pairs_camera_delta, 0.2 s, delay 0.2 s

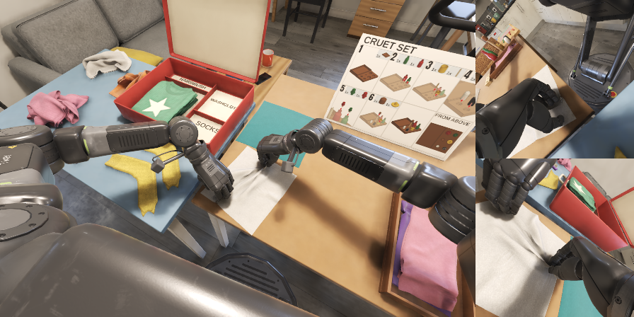R 98 16 696, 2 56 83, -83 -45 32, 0, tips 14 42 125, 22 52 126, 3 50 127, -13 47 122, -28 49 109. L -75 103 642, -2 53 85, -74 -58 34, 30, tips 15 -24 124, 21 -69 125, 4 -69 125, -13 -70 122, -28 -71 110. Base. Head 20 54. Camera 608, -1 -55 -84

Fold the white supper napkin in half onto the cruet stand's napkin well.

R: position x=+0 y=+0 z=+1 grip=+1 thumb thumb_x=+4 thumb_y=+23 thumb_z=-9 index index_x=-2 index_y=-13 index_z=-5 middle middle_x=+1 middle_y=-9 middle_z=-4 ring ring_x=+0 ring_y=+0 ring_z=+0 little little_x=+0 little_y=+0 little_z=+0 | L: position x=+8 y=+5 z=-2 rotation rx=-0.2 ry=-0.6 rz=-1.1 grip=+1 thumb thumb_x=+0 thumb_y=+0 thumb_z=+0 index index_x=+0 index_y=+0 index_z=+0 middle middle_x=+0 middle_y=+0 middle_z=+0 ring ring_x=+0 ring_y=+1 ring_z=+0 little little_x=+0 little_y=+1 little_z=+0 | base forward=+0 left=+0 turn_left=+0.0 | head pan=-0.1 tilt=+0.0
